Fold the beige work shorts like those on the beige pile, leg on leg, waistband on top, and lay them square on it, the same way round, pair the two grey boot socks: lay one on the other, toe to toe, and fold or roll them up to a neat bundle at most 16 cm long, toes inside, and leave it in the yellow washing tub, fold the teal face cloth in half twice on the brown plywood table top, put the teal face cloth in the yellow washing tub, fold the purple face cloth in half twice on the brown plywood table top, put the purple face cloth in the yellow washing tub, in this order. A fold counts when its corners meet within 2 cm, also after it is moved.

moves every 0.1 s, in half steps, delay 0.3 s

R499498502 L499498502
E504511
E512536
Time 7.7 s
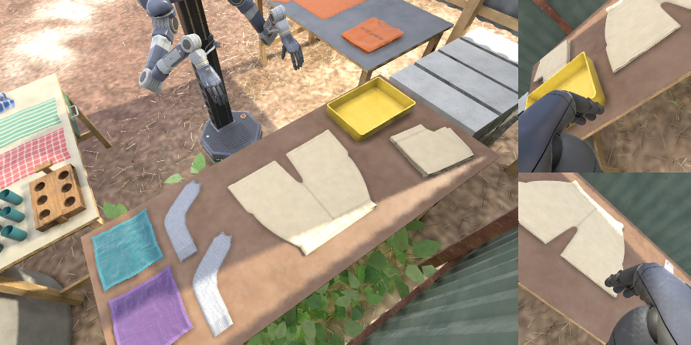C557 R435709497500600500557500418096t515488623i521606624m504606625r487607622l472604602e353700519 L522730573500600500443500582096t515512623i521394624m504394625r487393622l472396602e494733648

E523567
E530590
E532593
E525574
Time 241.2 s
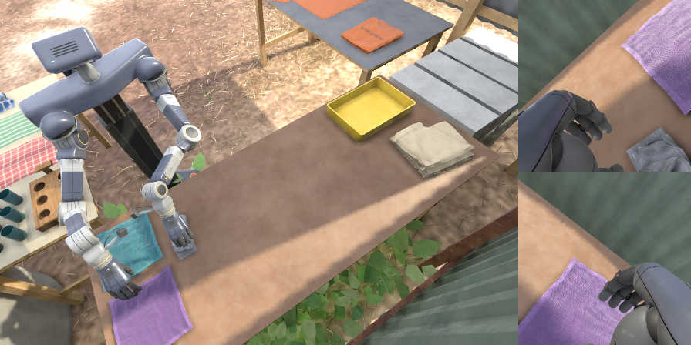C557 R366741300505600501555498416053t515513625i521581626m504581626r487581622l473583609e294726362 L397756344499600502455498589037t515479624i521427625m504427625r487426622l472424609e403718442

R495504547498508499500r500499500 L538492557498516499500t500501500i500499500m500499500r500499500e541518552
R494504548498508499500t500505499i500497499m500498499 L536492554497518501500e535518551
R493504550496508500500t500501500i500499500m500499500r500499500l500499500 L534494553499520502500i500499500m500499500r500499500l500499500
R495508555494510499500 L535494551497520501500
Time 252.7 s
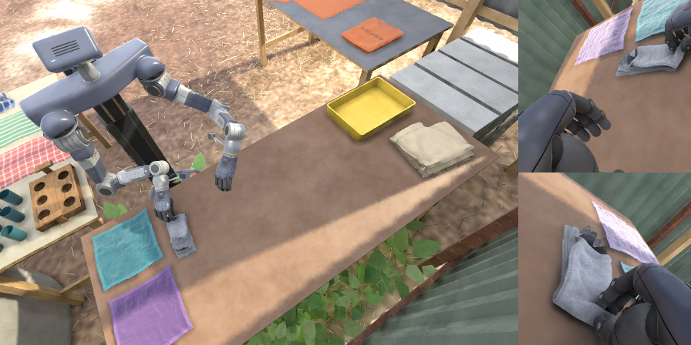C557 R371785379502596472506472404002t517544621i524561625m504561625r487557622l472557609e292765416 L440750403496600492542509590049t515485624i521421625m504421626r487421622l472419609e429733494

R498500499500500500500
R500498500
R500498500502498501500t503530483
R500490496504496502500
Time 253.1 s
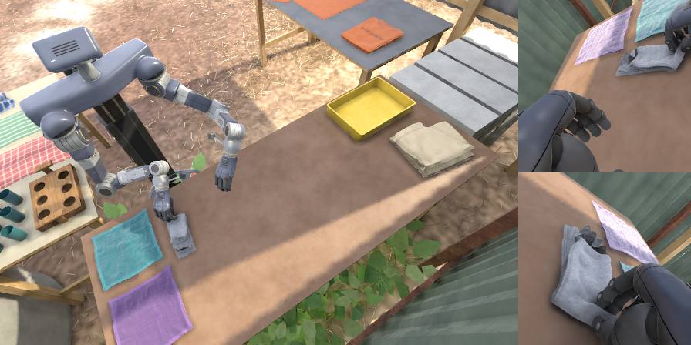C557 R371785379502596472506472404002t517544621i524560625m504561625r487556622l472556609e293765415 L440750403496600492542509590049t515485624i521421625m504421626r487421622l472419609e429733494

R502480492504494502500
R504470488504492502500
R504464487504492502500
R505464485504492502500
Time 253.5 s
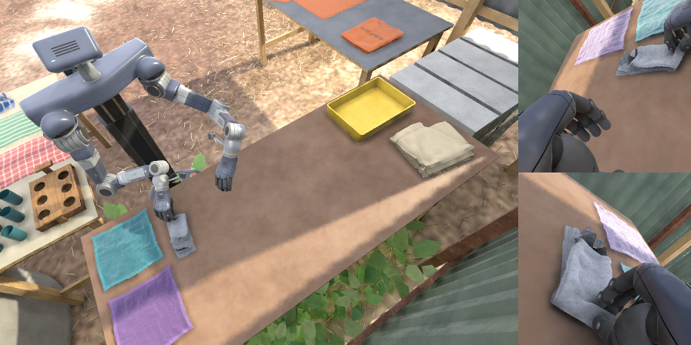C557 R372783378501596473509473404002t517544622i524560626m504561625r487555622l472556609e293765413 L440750403496600492542509590049t515485624i521421625m504421626r487421622l472419609e429733494

R506466483505490503500
R508468484505488503500
R508470484505488503500
R509472482507486504500l500499500
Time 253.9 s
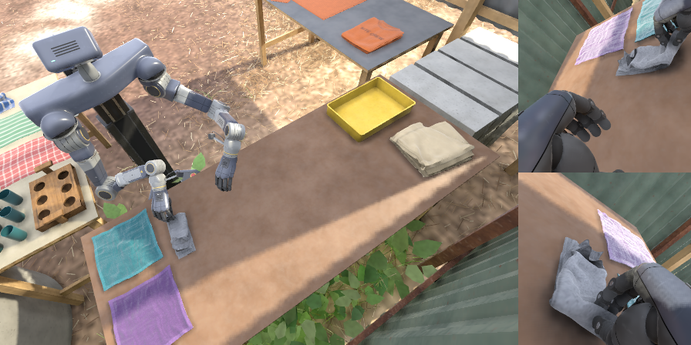C557 R373777376501597476514476404001t518544622i524561626m504561625r487555622l472556609e296764409 L440750403496600492542509590049t515485624i521421625m504421626r487421622l472419609e429733494

R509472482507486504500
R507476481505488503500
R508480479505488503500
R511482479507486504500
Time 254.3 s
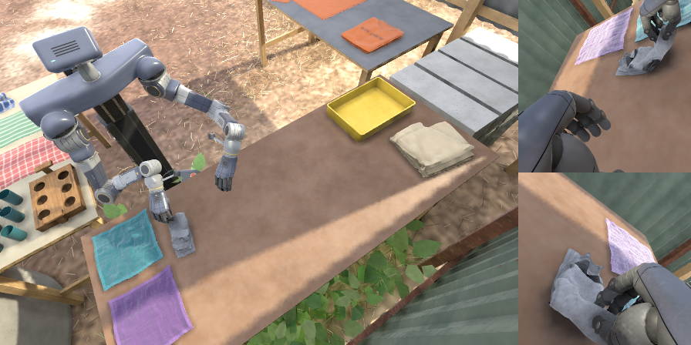C557 R375770372501598481525482405001t518544622i524561626m504561625r487555622l472556609e299761401 L440750403496600492542509590049t515485624i521421625m504421626r487421622l472419609e429733494

R510484480507486504500
R510486480506488501500e506484470
R511486479506488501500e506484470
R510488476507488504500m501488495
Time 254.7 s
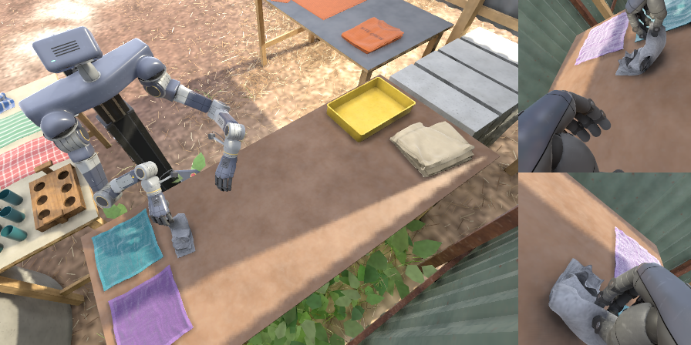C557 R378765367500599486535487407001t518544622i525560626m504561625r487555622l472555609e301758396 L440750403496600492542509590049t515485624i521421625m504421626r487421622l472419609e429733494

R512490477507486504500
R512490477505486503500
R512490477505488503500
R512492477505488503500i495477490
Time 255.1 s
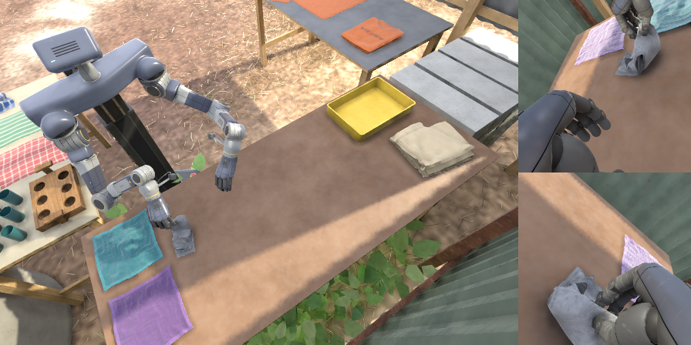C557 R380763362498600491544493410001t518544622i525560626m505561625r487555622l472555609e303755390 L440750402496600492542509590049t515485624i521421625m504421626r487421622l472419609e429733494

R511494479505488503500
R509496482504490502500
R506496487504494500500
R503498490503496499500
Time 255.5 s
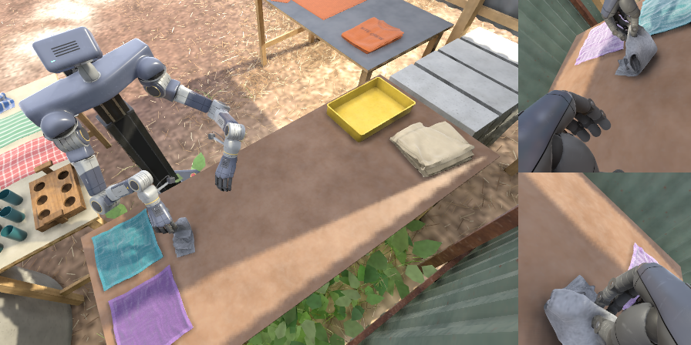C557 R383761358497600495551497414001t519544622i525560626m505560625r487555622l472555609e304752386 L440750402496600492542509590049t515485624i521421625m504421626r487421622l472419609e429733494

hold
R498500499500498500500
R500498500
hold
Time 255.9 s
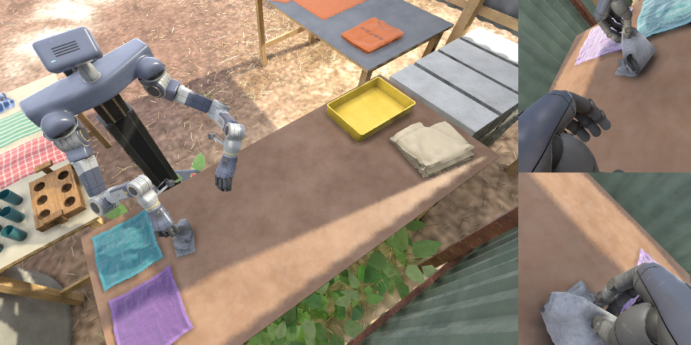C557 R385761355496600498556500417001t519544622i526560626m505560626r487555622l472555609e305751384 L440750402496600492542509590049t515485624i521421625m504421626r487421622l472419609e429733494

hold
hold
hold
R498500499501500503500
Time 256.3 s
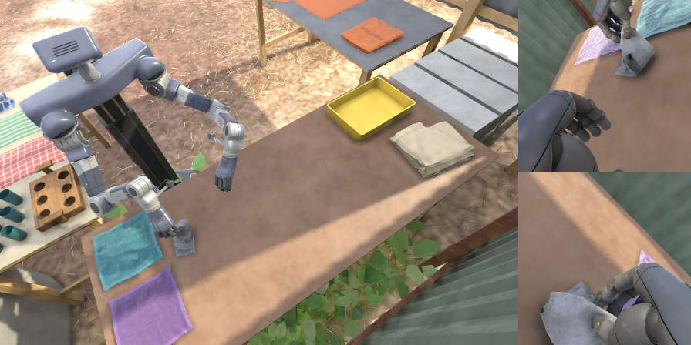C557 R385761354496600498557500418001t519544622i526560626m505560626r487555622l472555609e305750384 L440750402496600492542509590049t515485624i521421625m504421626r487421622l472419609e429733494

R500500496503498504500
R505502489505496503500
R508502484507496504500
R507504481509496504500
R508506479509494504500
R509510478509494504500
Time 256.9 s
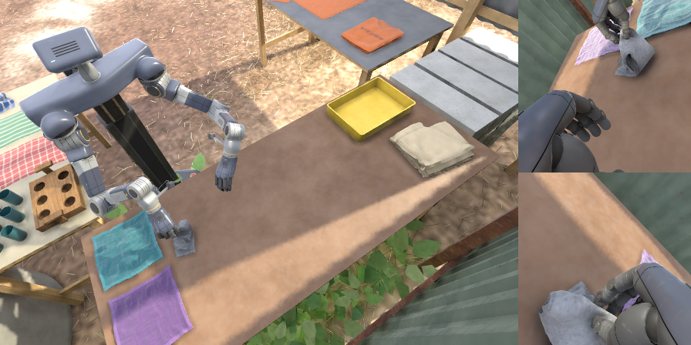C557 R386761353494600500558503418001t519544622i526560626m505560626r487555622l472555609e306749383 L440750403496600492542509590049t515485624i521421625m504421626r487421622l472419609e429733494

R507510477509494504500
R508510479510494507500
R508512479510494507500
R508514479509494504500m500488495
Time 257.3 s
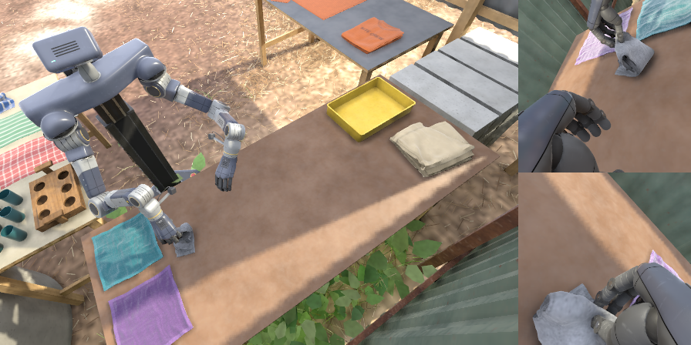C557 R388763349490599506561511421001t519544622i526560626m505560625r487555622l472555609e309746380 L440750402496600492542509590049t515485624i521421625m504421626r487421622l472419609e429733494

R506516479509494504500
R506518479509496504500
R507522481509496504500t502531482r500498499
R506522483509494504500
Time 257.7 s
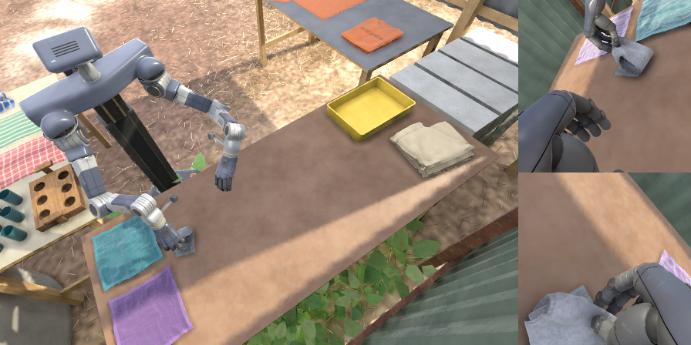C557 R390767343484598514564521426001t519544622i526560625m505560626r487555622l472555609e312741376 L440750402496600492542509590049t515485624i521421625m504421626r487421622l472419609e429733494

R504522484509494504500
R502516487
R501508494502498501500
R501502498
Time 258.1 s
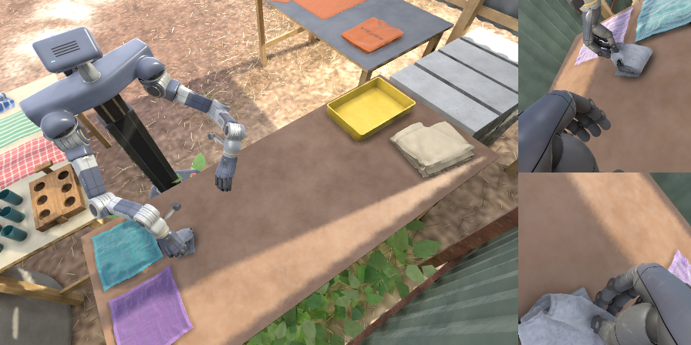C557 R391771340480596520565528430001t519544622i526559625m505560626r487554622l472555609e315739375 L440750402496600492542509590049t515485624i521421625m504421626r487421622l472419609e429733494

hold
hold
hold
hold
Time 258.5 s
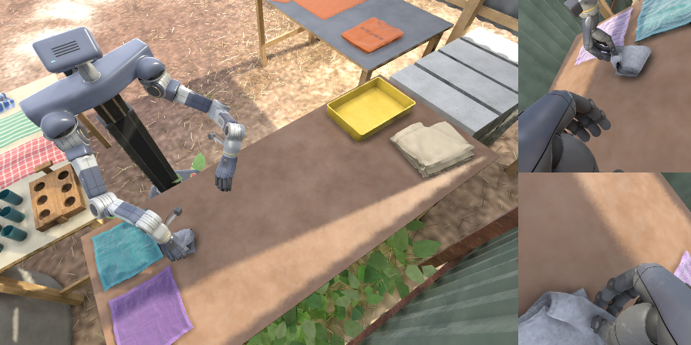C557 R392773338478595522566531432001t519544622i526559625m505560626r487554622l472555609e316738374 L440750402496600492542509590049t515485624i521421625m504421626r487421622l472419609e429733494

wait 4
R497500501502500501500
hold
hold
hold
R496500498
R495504493
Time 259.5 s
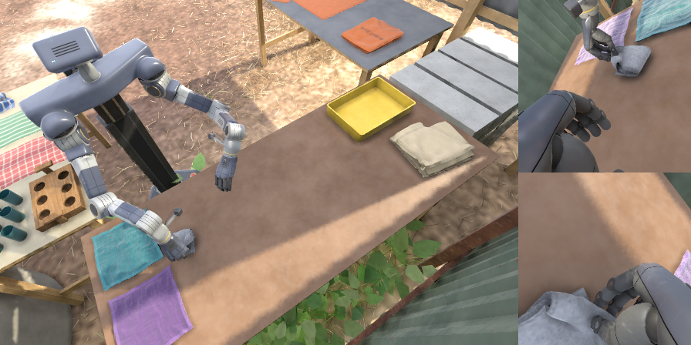C557 R392774338478595523566531432001t519544622i526559625m505560626r487554622l472555609e316738374 L440750402496600492542509590049t515485624i521421625m504421626r487421622l472419609e429733494

R492506489
R494506490t501531482
R496504491t500522489i494482493m500491496r500501500l500501500
R500502491t497504498i495492497m499497498r500506500l500506500
R503502490t496489502i497502500m499503500r500509500l500508500
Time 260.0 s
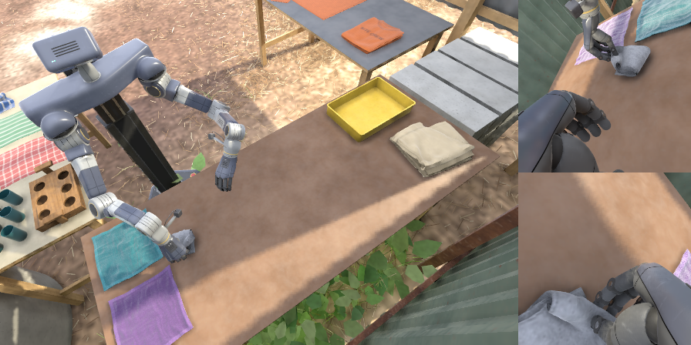C557 R391774336478595522566531432001t519544622i526559625m505560626r487554622l472555609e316738374 L440750402496600492542509590049t515485624i521421625m504421626r487421622l472419609e429733494

R503502490t497488502i499502500m500502500r500507500l500507500
R500500491t498484502i499507500m500507500r500507500l500508500
R500500491t499492501i499504500m500503500r500503500l500504500e504488493
R501500489t500493500i500506500m500506500r500506500l501507500e504488493
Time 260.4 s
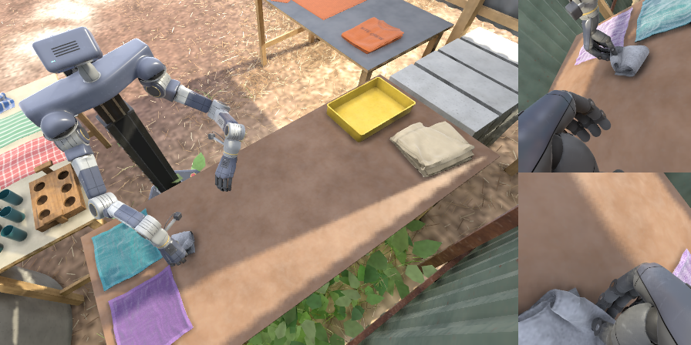C557 R391776333478595523566531432008t516538623i521560625m504561625r487561622l472562609e317736373 L440750402496600492542509590049t515485624i521421625m504421626r487421622l472419609e429733494

R501500489t501498500i500503500m500503500r500504500l501504500e507490495
R502502492t501495500i500506500m500506500r500507500l500506500e508492497
R502502492t500498500i500503500m500503500r500503500l500503500
R501500489t500494500i500506500m500506500r500506500l500506500
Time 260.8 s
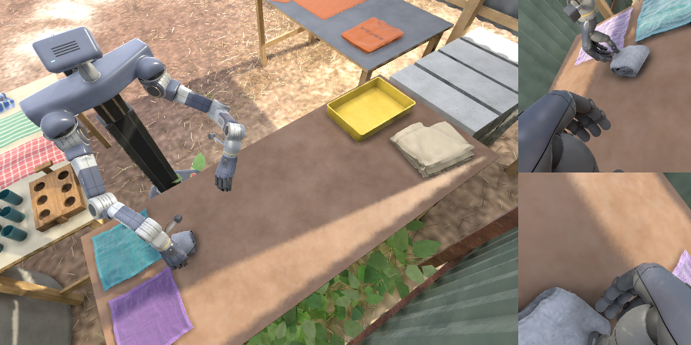C557 R392776331478595522566531432024t514527625i521566625m504566625r487566622l472568609e317735372 L440750402496600492542509590049t515485624i521421625m504421626r487421622l472419609e429733494

R501500489t500497500i500503500m500503500r500503500l500503500
R501500489t500496500i500504500m500504500r500504500l500504500
R503502486t500497500i500503500m500503500
R504500484498502499500t500496500i500503500m500503500r500503500l500503500
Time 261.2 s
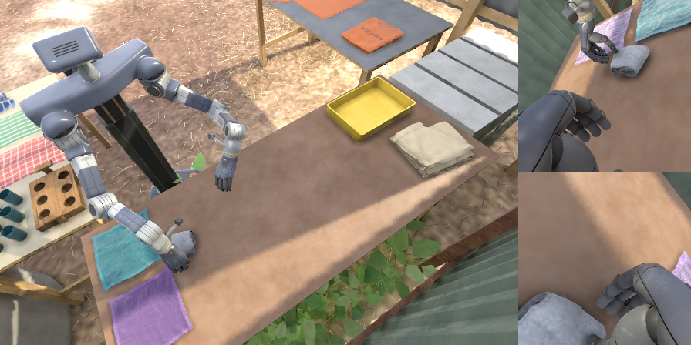C557 R393776328478595523566531432037t515521624i521573626m504573625r487573622l473576609e319733372 L440750402496600492542509590049t515485624i521421625m504421626r487421622l472419609e429733494

R504494484498506499500i500503500m500503500r501503500l500503500
R501480489498512499500t500496500i500503500m500503500r501504500l500503500
R498468495498516499500i500503500m500503500r500503500l500503500
R496468498496518498500t500497500i500503500m500503500r500503500l500503500
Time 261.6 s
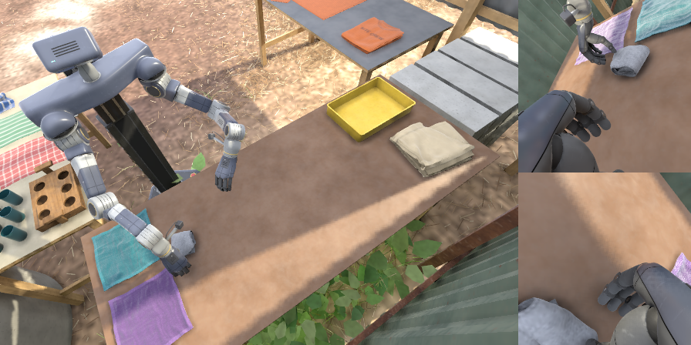C557 R394777325478595522565531431045t515517624i521577626m504577625r487577622l472579609e321731371 L440750402496600492542509590049t515485624i521421625m504421626r487421622l472419609e429733494

R497472501496518498500t500498500
R497480505498518499500t500498500
R498484508498518499500t500498500i500502500m500502500r500502500l500502500
R497486510498518499500m500501500
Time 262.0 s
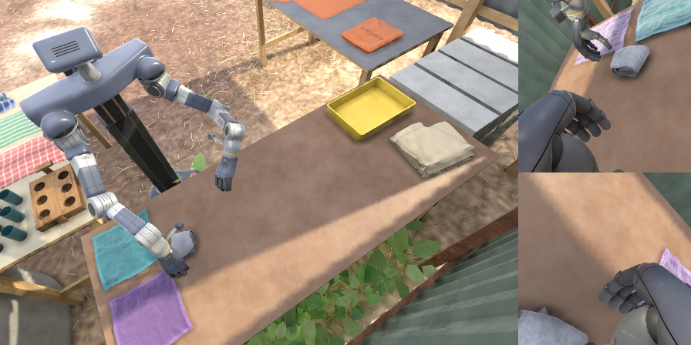C557 R394772324482596523558529424051t515514624i521580626m504580625r488580622l472582609e321730370 L440750402496600492542509590049t515485624i521421625m504421626r487421622l472419609e429733494

R497488510498518499500t500498500m500502500
R498490513498518499500i500501500m500501500
R498490517498518499500i500501500m500501500r500501500l500501500
R497492519498518499500i500501500m500501500
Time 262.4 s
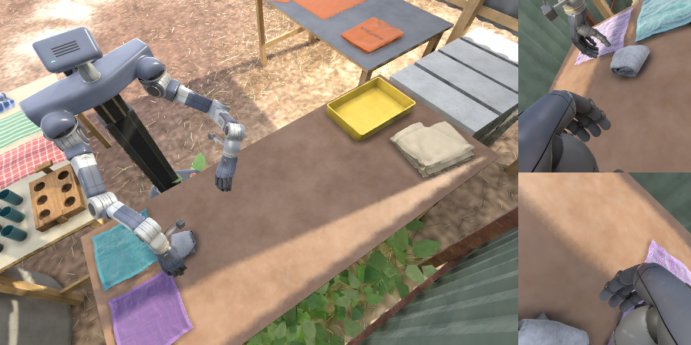C557 R394768325486596524547528416055t515512624i521582626m504582625r488583622l472585609e321730371 L440750402496600492542509590049t515485624i521421625m504421626r487421622l472419609e429733494

R499494520498518499500t500499500i500501500r500502500l500501500
R499494520498516499500i500501500m500501500r500501500
R499496520498514499500
R497498514498510499500
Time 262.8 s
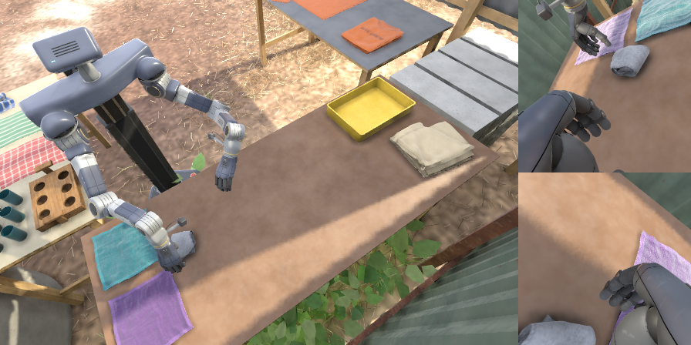C557 R394766328490597524535526410058t515511624i521583626m504583625r488584622l472586609e321732372 L440750402496600492542509590049t515485624i521421625m504421626r487421622l472419609e429733494

R497498510500506500500
hold
R499498502
hold
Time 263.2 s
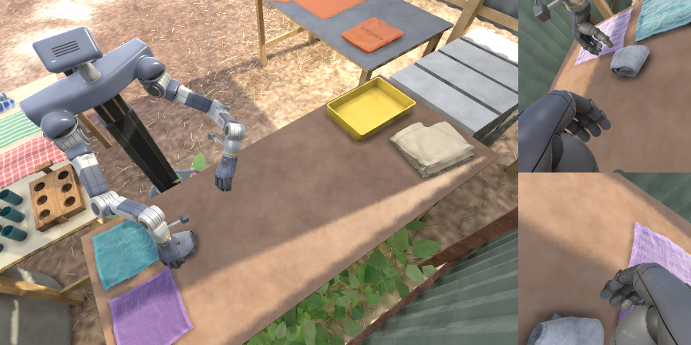C557 R394766331493597524526525407059t515510624i521584626m504584625r488584622l472587609e321733373 L440750402496600492542509590049t515485624i521421625m504421626r487421622l472419609e429733494

hold
R498502504t500499500i500501500m500501500r500501500l500501500
R499506506t500497500i500503500m500503500r500503500l501501500
R499512511503500499500
R498518513504500500500t500496500i500504500m500504500r500504500l501501500
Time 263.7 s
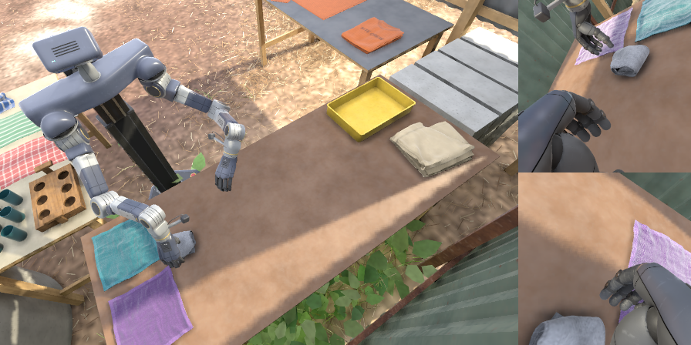C557 R394766332493597524524525406059t515510624i521584626m504584625r488584622l472587609e321734373 L440750402496600492542509590049t515485624i521421625m504421626r487421622l472419609e429733494

R498522513504500500500e497502501
R499524511504500500500t500497500l500501500
R496524507i500501500l500502500
R497524505l500503499
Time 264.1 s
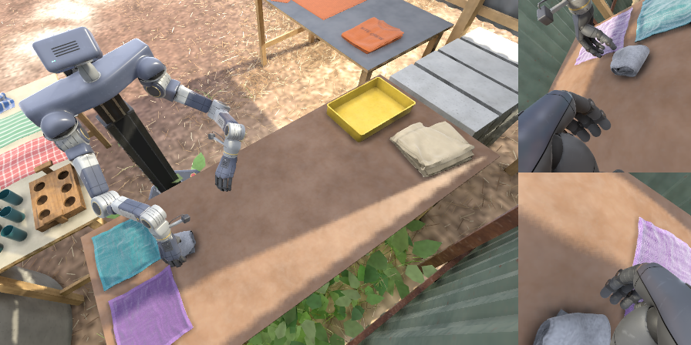C557 R395769334493596526525527407067t515506625i521588626m504588625r488588622l473588609e321735374 L440750402496600492542509590049t515485624i521421625m504421626r487421622l472419609e429733494

R496524504
R496524504
R496524503
R497522501
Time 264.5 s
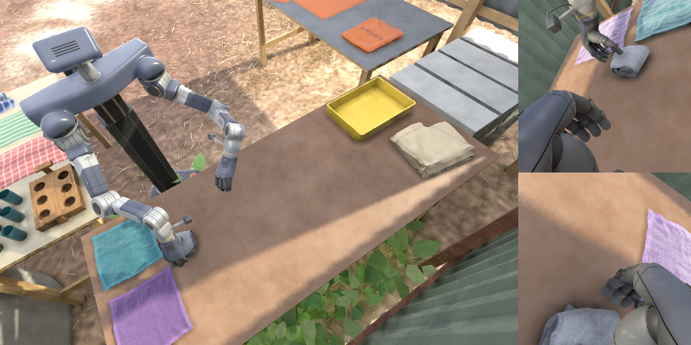C557 R394774335493596528525528407070t515504625i521589626m504589625r488589622l473590609e320736375 L440750402496600492542509590049t515485624i521421625m504421626r487421622l472419609e429733494

R499518502500498500500l499502499
R499510502
R496504503500500500500
hold
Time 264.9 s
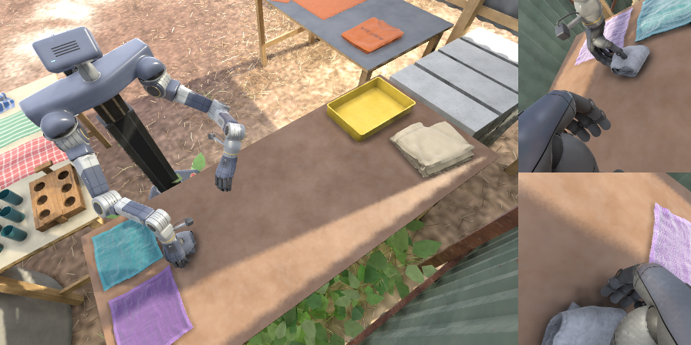C557 R394779336493596528524529407070t515504625i521589626m504589625r488589622l473589609e319738377 L440750402496600492542509590049t515485624i521421625m504421626r487421622l472419609e429733494

hold
hold
R500500500
hold
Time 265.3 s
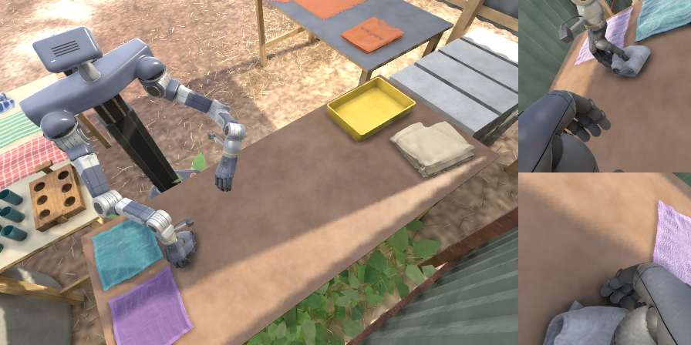C557 R394781336493596528525529408070t514504625i521589626m504589625r488589622l473588610e319739377 L440750402496600492542509590049t515485624i521421625m504421626r487421622l472419609e429733494

R499502502
hold
R497502501
Rt501501500
R497502501
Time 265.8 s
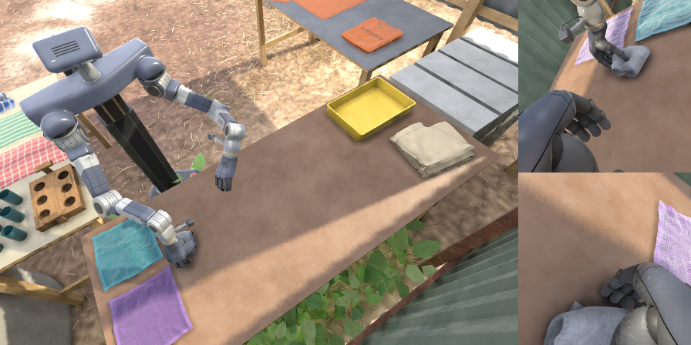C557 R394782336493596528525529408070t514504624i521589626m504589625r488589622l473588610e319739377 L440750402496600492542509590049t515485624i521421625m504421626r487421622l472419609e429733494

hold
R497502501
hold
R497502501
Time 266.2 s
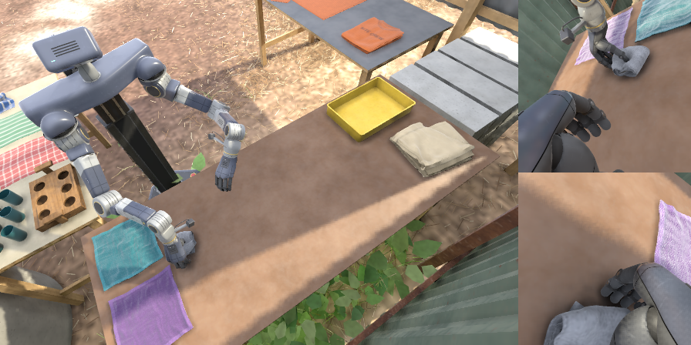C557 R394782336493596528525529408070t515504624i521589626m504589625r488589622l473588610e319739377 L440750402496600492542509590049t515485624i521421625m504421626r487421622l472419609e429733494

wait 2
Rt500503500i500498500m500498500r500498500l499501500
R498502504502500501500t500506500r500494500l499498500
R496504507504500502500t501514500i500493500m500496500
R496504509t501526497i500486499m500493499r500495500l500497499
R496504509504500500500t502537492i499479498m500488498r500495500l500496499
R496502507506500501500t502533490i499480497m500485498r500492500l500492500
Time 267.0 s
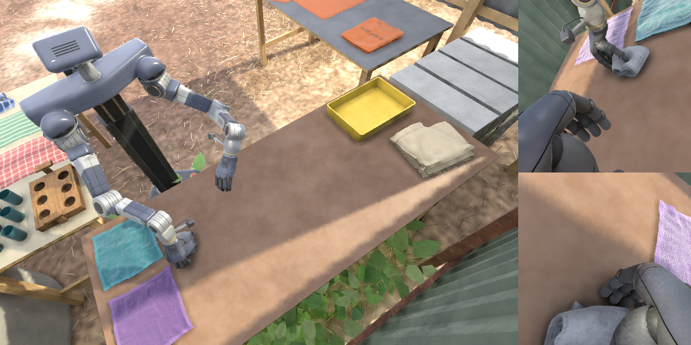C557 R394782336493596528525529408065t515508624i521588625m504587625r488585622l473586610e319739377 L440750402496600492542509590049t515485624i521421625m504421626r487421622l472419609e429733494

R497500505t502518494m500488499r500490500l500491500
R499500506504500502500t500501500i500497499m500496500r500494500l500495500
R497502505t499486505i501504501m500501501
R497502505504500500500t498475506i501511502m500506502r500503500l500504500
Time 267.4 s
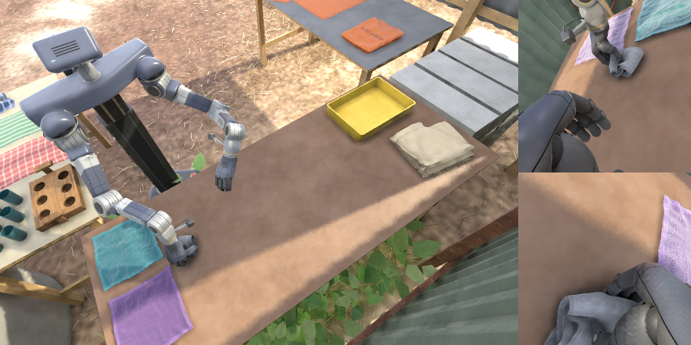C557 R393783337492595531525532409011t517544618i520565623m504573623r488578622l472579609e319739377 L440750403496600492542509590049t515485624i521421625m504421626r487421622l472419609e429733494

R496502507t498479505i501508502m500502501r500501500l500501500
R496500507502500501500t499483503m500501501
R496502507504500502500t500495501i500500501m500498501r500497500l500497500
R496504507t501507499i500499500m500499500r500494500l500494500
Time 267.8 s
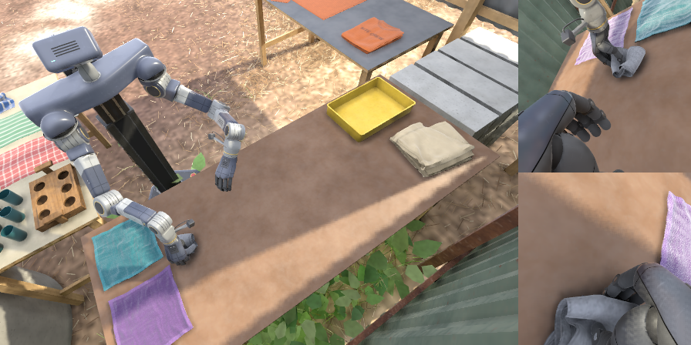C557 R393783338492594533524534409025t516531622i521570624m504573625r488574622l472577609e320739377 L440750402496600492542509590049t515485624i521421625m504421626r487421622l472419609e429733494

R496506509504500502500t501516497i500496499m500498499
R496506509504500502500t502524494i499491498m500496498
R496506507504500500500t503530490i499486497m500493498r500498500l500498500
R496504507504500500500t503531486i499484495m501491497r500498500l500498500
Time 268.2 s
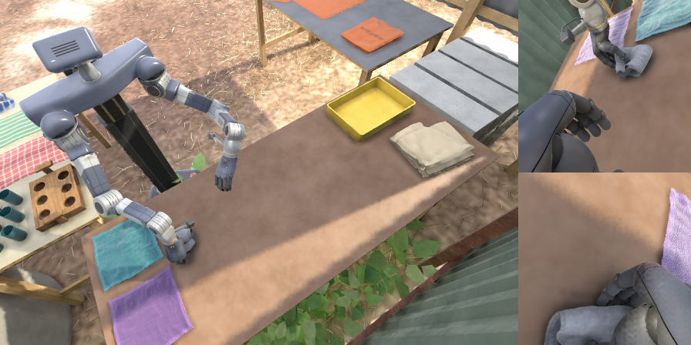C557 R393783339491593535524536410035t515522624i521571625m504573625r488571622l472573609e320739377 L440750403496600492542509590049t515485624i521421625m504421626r487421622l472419609e429733494

R497504505504500502500t503524489i500486496m501491498r500496500l500496500
R497504505504500502500i500486496r500496500l500496500
R496504507504500502500t503522489i500485495m500492498r500496500l500496500
R496506507504500502500t503523488i499483494m500491498r500496500l500496500
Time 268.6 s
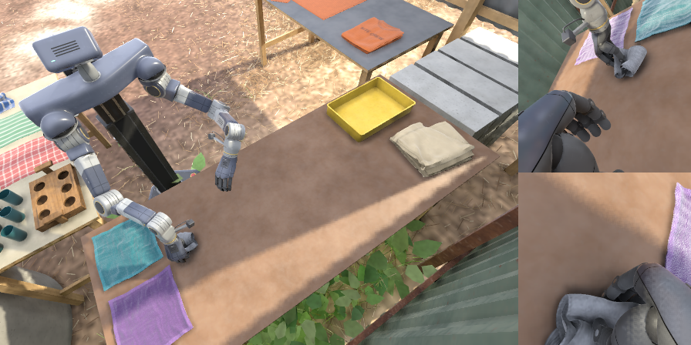C557 R393784341491592538524539411008t517542619i520563623m504567623r488568622l472570609e320739378 L440750403496600492542509590049t515485624i521421625m504421626r487421622l472419609e429733494

R496506507504498502500t502524488
R497506510504498500500t502525487i499482494r500497499
R497506510504500500500i500481494m500491497r500497499l500498500
R496508509504500502500t503525486i500480493m500490497
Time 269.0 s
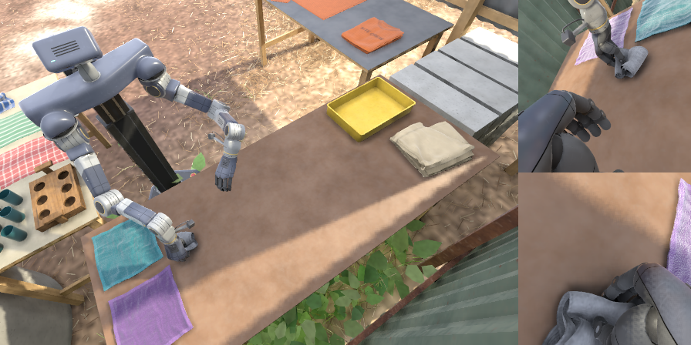C557 R392784341490591540523541412006t517543620i521563624m504564624r487564622l472565609e321739378 L440750402496600492542509590049t515485624i521421625m504421626r487421622l472419609e429733494

R496508509504500502500t503526486r500497500l500498500
R496506509504500502500i500480493
Rt503527485
Ri500479492m501490496r500498500l501499500
